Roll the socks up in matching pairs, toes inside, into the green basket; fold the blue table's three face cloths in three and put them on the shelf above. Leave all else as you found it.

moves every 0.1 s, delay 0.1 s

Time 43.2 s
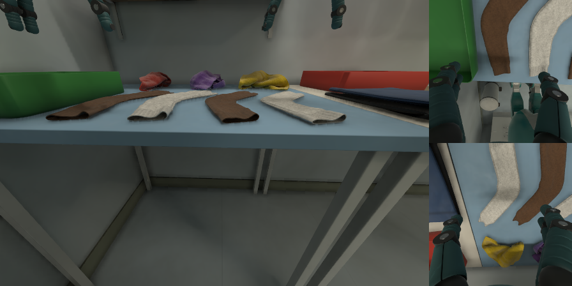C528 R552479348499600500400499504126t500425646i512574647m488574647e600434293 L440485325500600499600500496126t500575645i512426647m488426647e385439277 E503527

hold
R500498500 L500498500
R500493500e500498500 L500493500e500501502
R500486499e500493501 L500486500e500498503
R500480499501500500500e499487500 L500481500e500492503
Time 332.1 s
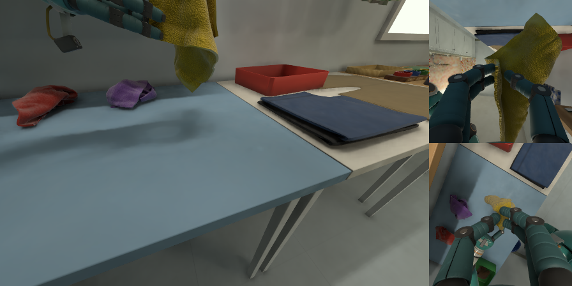C536 R485438333517596522578500438000t500492646i512507647m488508647e544399298 L475495324592534519480500598012t500514646i512485646m488484646e381474250 E480535

Lt500495500i500505500m500504500
Lt500495500i500505500m500504500
Lt500495500i500505500m500504500
Lt500494500i500506500m500505500
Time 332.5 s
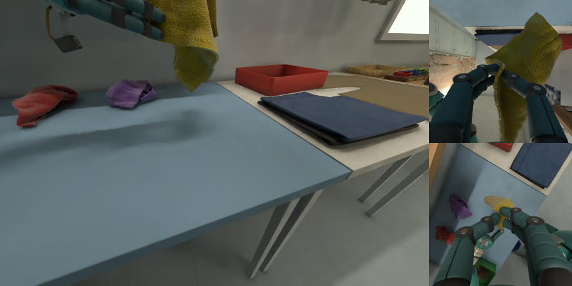C536 R485438333517596522578500438000t500492646i512507647m488508647e544399298 L475495324592534519480500598002t500508646i512490647m488488646e381474250 E480535

Lt500497499i500507499m500505500
Lt500498498i500509498m500507499
Li500504498m500508499
Lm500508499
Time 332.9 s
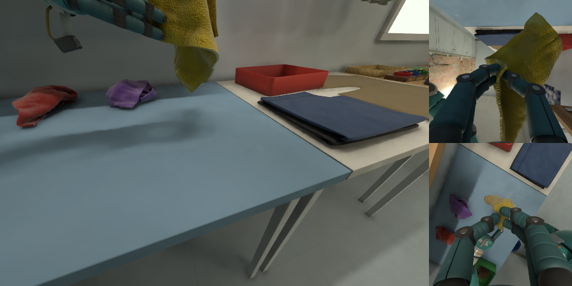C536 R485438333517596522578500438000t500492646i512507647m488508647e544399298 L475495324592534519480500598001t500510647i512493648m488492648e381474250 E480535

Lm500508499
Lt500494498i500505498m500504498
Lt500491496i500508497m500506496
Lt500488495i500510497m500508496
Li500510496
hold
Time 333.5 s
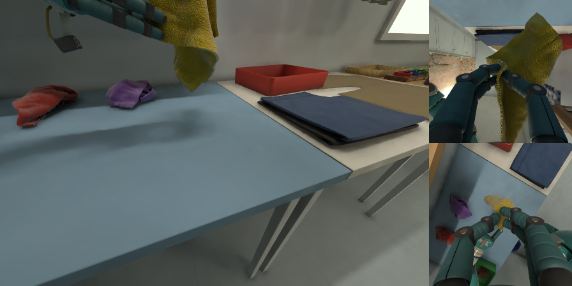C536 R485438333517596522578500438000t500492646i512507647m488508647e544399298 L475495324592534519480500598000t500510647i512493648m488493648e381474250 E480535

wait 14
R501501502500500501500 L496499501501500502500
R502502505500501503500 L491498501501499505500
R504504508500502505500 L485496502502498509500
R504506510500503506500 L481494503502498511500
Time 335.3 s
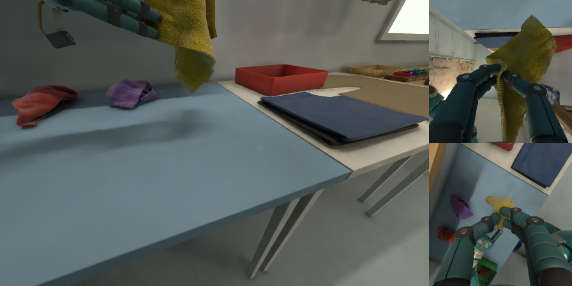C536 R486439334515597522578502437000t500491646i512507647m488508647e546400299 L472494325590539520479498598000t500510647i512493648m488493648e380472249 E480535

R504507511500503507500 L479494503502498512500
R504507511501503507500 L480494503502498513500
R504508511501503506500 L481493503503498513500
R503508511500503506500 L481492504503497512500
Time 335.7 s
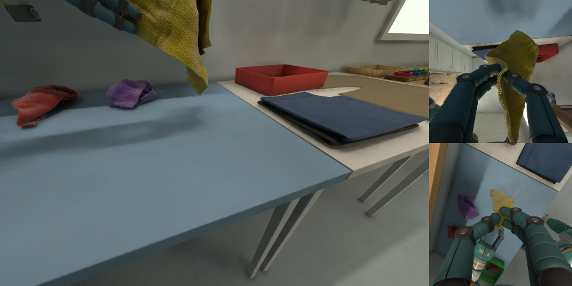C536 R488442339505597522574511433000t500491646i512506647m488508647e553402302 L462492326579555525477489597000t500510647i512493648m488493648e378459247 E480535

R502509511500502507500 L481492504502497512500
R502510511501502507500e514504503 L481491504502497512500
R503511510501502507500e514503502 L483491504502496512500
R502510509501502507500 L483491504502496513500
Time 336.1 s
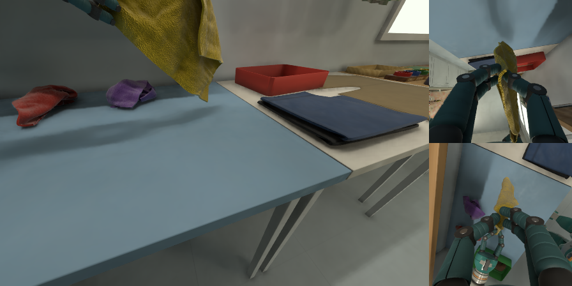C536 R488447344496597522570519431000t500491646i512506647m488508647e558404304 L453488328567568531475482595000t500510647i512493648m488493648e377451245 E480535

R501511509501502506500 L484490504502496513500
R500512509501502506500 L483490504502496512500e503479498
R500512509501502506500 L484490505502496511500
R500512509501502506500 L485489505502495512500
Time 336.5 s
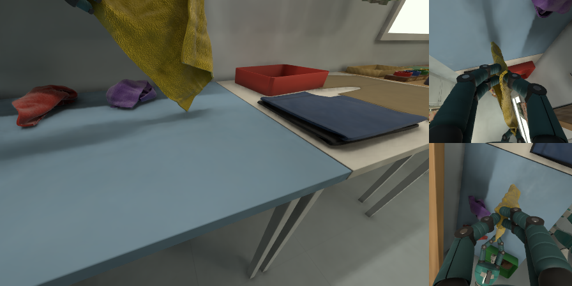C536 R488451348489596524566525429000t500491646i512506647m488508647e562406305 L446485330554576536474475593000t500510647i512493648m488493648e378444244 E480535

R499513509502502507500 L486489505502495512500
R499513508502502507500 L486488505502495512500
R499514508501502506500 L486489506501495512500
R498513508501502506500 L488489506501495512500
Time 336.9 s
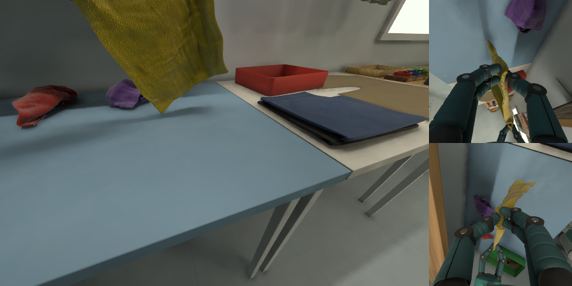C536 R488457351480594526561533428000t500491646i512506647m488508647e567410307 L440480332536583541472467590000t500510647i512493648m488493648e380437244 E480535

R497514508502502506500 L489489506502494512500
R497514508502501506500 L489488506502494511500
R497515507502501506500 L489488506501494511500
R496515507502501506500i500491496 L489488507501494511500
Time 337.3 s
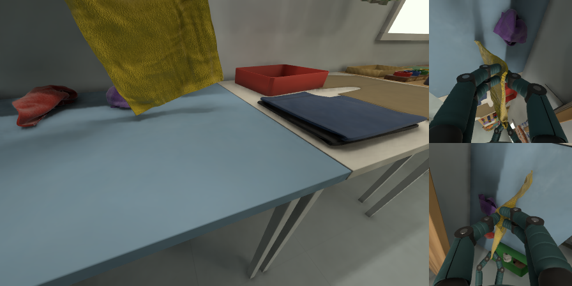C536 R486464355472591529555541427000t500491646i512506647m488508647e571414309 L433475336516587546471460587000t500510647i512493647m488493648e384430246 E480535

R495514506502501506500 L491488507502494510500
R495512505501501505500 L492490505502495509500
R497509504501501504500 L494493504501496507500
R498507503 L496495503500497505500
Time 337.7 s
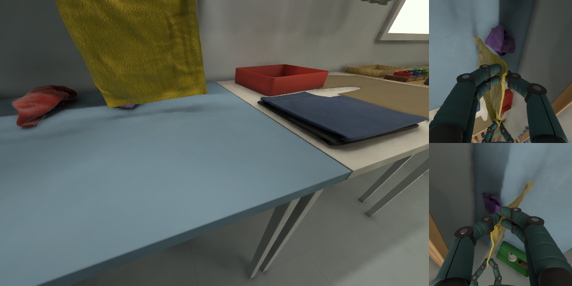C536 R484468357466589531551546427000t500491646i512506647m488508647e572416310 L430471338502587548470454584000t500510647i512493647m488493648e387427248 E480535

L498497502500498503500
hold
hold
hold
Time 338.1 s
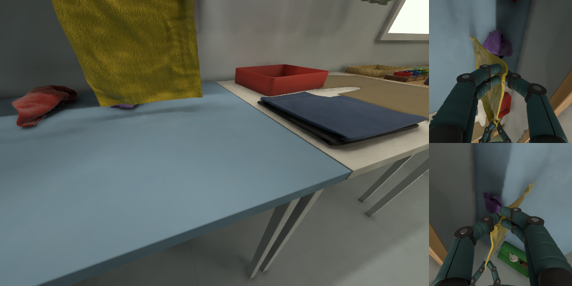C536 R483470358465588532551547427000t500491646i512506647m488508647e573417311 L429470339497587548470453583000t500510647i512493647m488493648e388425249 E480535

hold
hold
hold
hold
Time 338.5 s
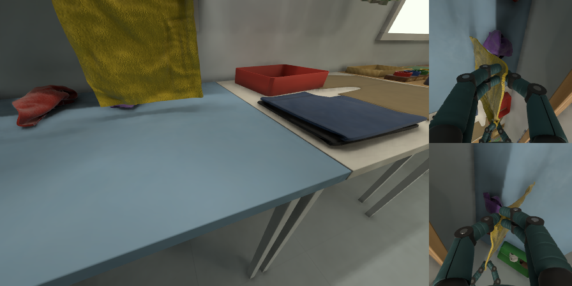C536 R483470358465588532551547427000t500491646i512506647m488508647e573417311 L429470339497587548470453583000t500510647i512493647m488493648e388425249 E480535

hold
hold
hold
hold
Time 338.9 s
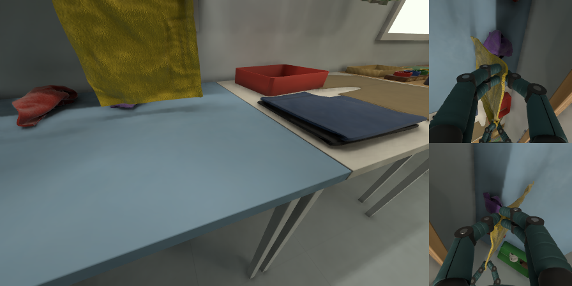C536 R483470358465588532551547427000t500491646i512506647m488508647e573417311 L429470339497587548470453583000t500510647i512493647m488493648e388425249 E480535

hold
hold
R499502503501500501500 L498502502
R498504506 L497504506501500500500
